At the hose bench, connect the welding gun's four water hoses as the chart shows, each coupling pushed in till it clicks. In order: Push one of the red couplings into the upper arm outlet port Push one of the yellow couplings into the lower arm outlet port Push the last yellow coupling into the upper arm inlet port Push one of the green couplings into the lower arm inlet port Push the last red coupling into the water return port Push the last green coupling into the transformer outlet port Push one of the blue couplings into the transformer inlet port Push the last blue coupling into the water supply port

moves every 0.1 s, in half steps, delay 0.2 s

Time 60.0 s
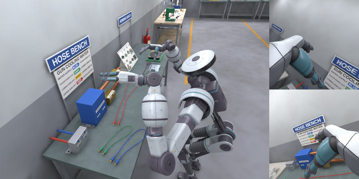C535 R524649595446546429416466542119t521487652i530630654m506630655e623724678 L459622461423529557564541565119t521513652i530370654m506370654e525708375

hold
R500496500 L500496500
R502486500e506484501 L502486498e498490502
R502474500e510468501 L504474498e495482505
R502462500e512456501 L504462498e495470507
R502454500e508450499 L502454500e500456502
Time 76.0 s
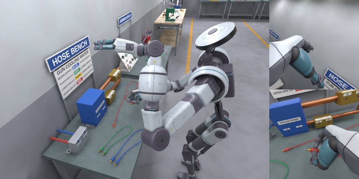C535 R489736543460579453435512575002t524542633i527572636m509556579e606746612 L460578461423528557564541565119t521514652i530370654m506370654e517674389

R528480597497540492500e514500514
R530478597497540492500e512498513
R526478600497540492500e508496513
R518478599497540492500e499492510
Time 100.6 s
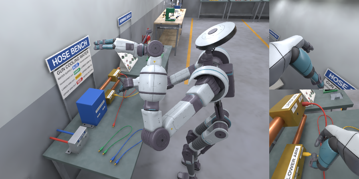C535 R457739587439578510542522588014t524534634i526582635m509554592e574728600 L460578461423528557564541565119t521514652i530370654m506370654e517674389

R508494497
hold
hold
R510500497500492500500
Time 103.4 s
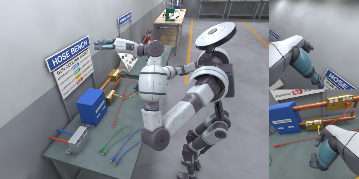C535 R504734565474578443412506547014t524534634i526582635m509554592e629718654 L459578461423528557564541566119t521514652i530370654m506370654e517674389

R544524481498462504500e535472524
R550548478498462504500e537482520
R551564476498464504500
R548572478498470502500
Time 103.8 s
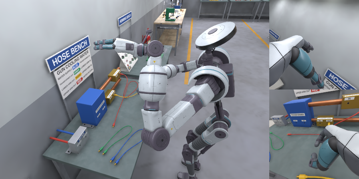C535 R514739561488577438402502521014t524534634i526582635m509554592e636712659 L460578461423528557564541566119t521514652i530370654m506370654e517674389

R542568481498476502500
R534562484498482500500
R525548489498488500500
R513528494
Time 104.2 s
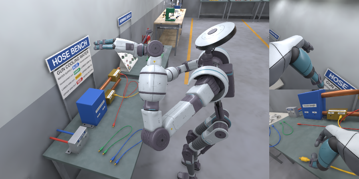C535 R524755556499577436400501502014t524534634i526582635m509554592e642713660 L460578461423528557564541566119t521514652i530370654m506370654e517674389

hold
hold
hold
R500506484
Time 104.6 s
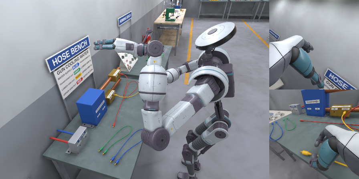C535 R525757556500576436400500501014t524534634i526582635m509554592e643714660 L459578461423528557564541566119t521514652i530370654m506370654e517674389

R500514466500502500500
R499520458500504502500
R499520458500506502500
R500524464e493534475
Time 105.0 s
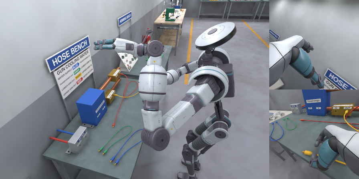C535 R525759550499576436400500502014t524534634i526582635m509554592e642719656 L459578461423528557564541566119t521514652i530370654m506370654e517674389

R501530472500504500500e495526478
R500528482
R501524490
R500514496
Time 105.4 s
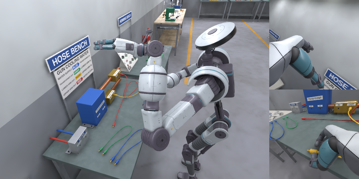C535 R525765544497576436400500505014t524534634i526582635m509554592e641725652 L459578461423528557564541566119t521514652i530370654m506370654e517674389

hold
Rm500500501
R500502500
Rt500501500i500498500
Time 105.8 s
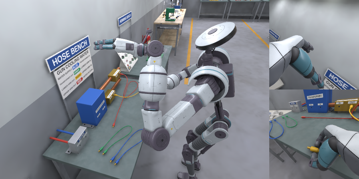C535 R525767543497576436400500505014t524534633i526582635m509554593e641725651 L460578461423528557564541566119t521514652i530370654m506370654e517674389

Rt500504500i501495500
R500500498
Rt500504500i501495500
Ri500495500
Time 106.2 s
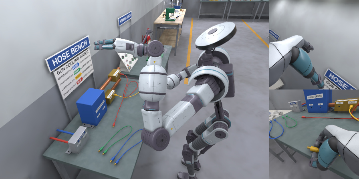C535 R525767543497577436400500505009t525537634i526578635m509554593e641725651 L460578461423528557564541566119t521514652i530370654m506370654e517674389

Ri500495500
Rt499502500i500498500
Rt499501499i500498499
Rt500505498i501495498m500500497
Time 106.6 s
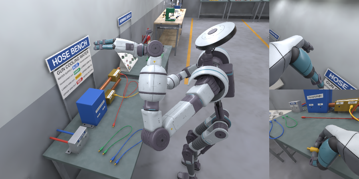C535 R525767543497576436400500505005t524539634i527574636m509554593e641726651 L459578461423528557564541566119t521514652i530370654m506370654e517674389

Rt501508496i502491496m500499496
hold
Rt501509497i501492497m500500496
Rm500500496
